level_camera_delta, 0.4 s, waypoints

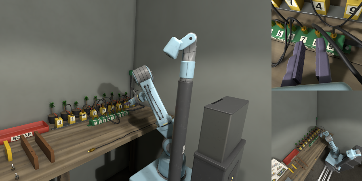R -49 398 1234, -82 49 31, 35 -1 94, 18. Base. Camera 510, 1 23 97, 100 -5 0

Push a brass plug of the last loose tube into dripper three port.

R506431423530468481500 B500500500
